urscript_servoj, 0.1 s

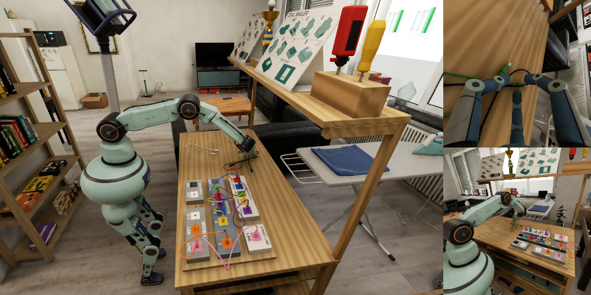R joints 5 65 63 67 56 -54, 701 124 901, 27 74 -62, 94 -7 32, 29, tips 0 -23 146, 19 11 146, -19 11 147. Torso joints 316. Base. Camera 358 -978 1580, 13 86 -50, 99 -15 0
servoj([0.0942, 1.1307, 1.0979, 1.1771, 0.9783, -0.9498])
rq_move(203)
set_thumb([0.000, -0.023, 0.146])
set_index([0.019, 0.011, 0.146])
set_middle([-0.019, 0.011, 0.147])
set_torso([0.316])
set_base([0.000, 0.000, 0.0000])

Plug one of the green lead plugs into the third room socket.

servoj([0.1215, 1.1461, 1.1111, 1.2166, 1.0319, -1.1261])
set_thumb([0.000, -0.022, 0.146])
set_index([0.019, 0.012, 0.146])
